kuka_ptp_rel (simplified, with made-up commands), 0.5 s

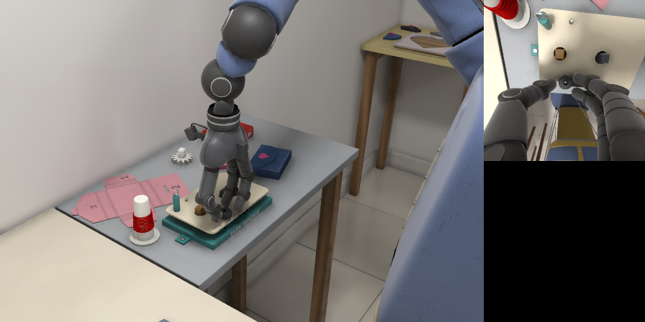R joints 139 2 -118 124 -43 27 -59, 499 138 70, 0 0 -100, 0 -100 0, 29, tips 0 -26 177, 15 25 178, -15 25 178. Torso joints 443. Camera -22 822 653, 50 -71 -49, -82 -58 1

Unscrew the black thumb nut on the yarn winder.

PTP_REL {A1 -3.52, A2 1.57, A3 3.56, A4 -0.60, A5 -5.89, A6 -0.28, A7 51.84}
GRIP(28.5)
SET_torso({t1 -1.4})
